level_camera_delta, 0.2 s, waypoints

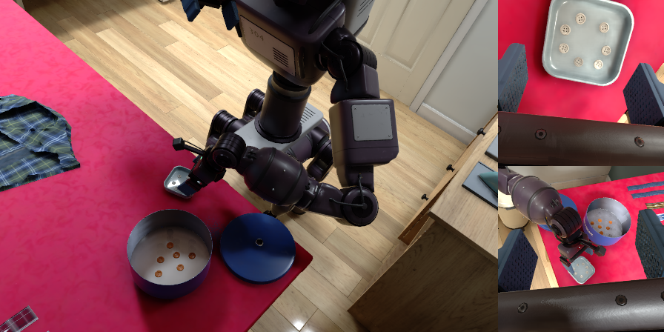R -11 466 793, 33 36 -87, -81 -36 -45, 94. L -29 866 656, -49 86 15, 31 1 95, 92. Camera 929, 11 77 63, 99 -14 0

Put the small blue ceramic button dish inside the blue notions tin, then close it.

R500500500 L491501509500506498500
